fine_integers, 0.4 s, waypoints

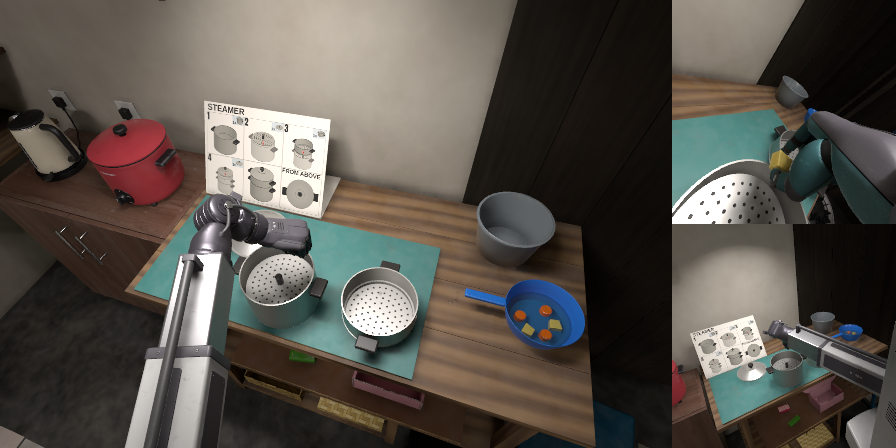R 636 330 186, 14 -5 -99, 75 -65 14, 2, tips 15 31 122, 16 64 122, 7 33 70, -8 28 64, -17 31 56. Base. Camera 319 -100 889, 46 45 -77, 63 -77 -7
63607,33036,18596,27537,12678,1621,222,1457,3106,12171,1551,6363,12240,663,3292,7037,-766,2811,6394,-1662,3128,5609,0,0,0

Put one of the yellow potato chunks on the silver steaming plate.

60198,38837,13391,27894,12971,-1716,0,1641,4647,11621,1764,4774,11829,658,3242,7092,-794,2820,6346,-1597,3137,5655,2,2,1
